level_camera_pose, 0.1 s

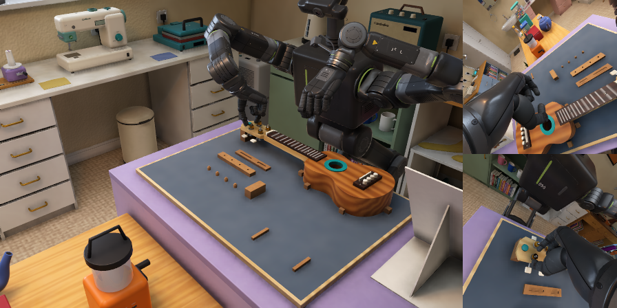R 59 588 1204, 0 100 -1, 89 0 46, 11, tips 15 28 125, 16 65 125, 7 44 70, -10 40 63, -21 39 57. L 215 483 1007, -1 100 0, 77 0 64, 10, tips 17 -29 106, 17 -65 108, 6 -43 74, -10 -40 66, -21 -39 59. Base. Camera 686, 0 51 86, 100 1 0
R515647551500600499589500546011t500500500i500500500m500500500r500500500l500500500 L554621502499600500577500564010t500500500i500500500m500500500r500500500l500500500 B500500500

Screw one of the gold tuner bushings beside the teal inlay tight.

R515647551499600500550500586010m499500502r500500501l500500501
